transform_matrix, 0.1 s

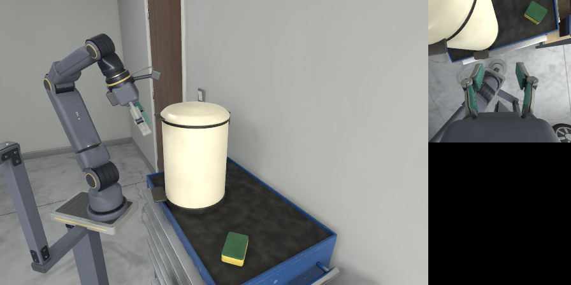R 290 -3 366, 31 26 -92, 51 -86 -7, 60. Camera 644 -592 589, -23 90 -38, 96 26 3
matrix: 0.801 0.512 0.309 0.290 0.449 -0.856 0.255 -0.003 0.396 -0.065 -0.916 0.366; gripper: 0.060

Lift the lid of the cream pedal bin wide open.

matrix: 0.725 0.550 0.415 0.259 0.442 -0.833 0.332 0.026 0.529 -0.058 -0.847 0.364; gripper: 0.020
